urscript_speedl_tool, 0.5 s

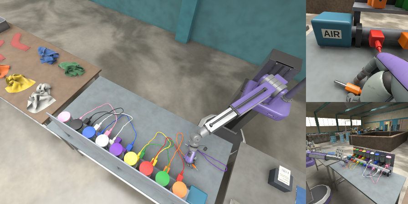R 380 1295 314, 41 84 -35, -73 7 -68, 8, tips 15 28 122, 15 67 123, 7 36 86, -8 32 78, -18 32 70. Base. Camera 1309, 5 83 56, 100 -6 0

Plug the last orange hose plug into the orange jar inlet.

speedl(in_tool([0.000, 0.000, 0.000, -0.01, 0.03, 0.00]), a=5)
rq_move(255)
set_thumb([0.001, 0.015, 0.000])
set_index([0.001, -0.004, -0.001])
set_middle([0.000, 0.000, 0.000])
set_ring([0.000, 0.000, 0.000])
set_little([0.000, 0.000, 0.000])
set_base([0.000, 0.000, 0.000])
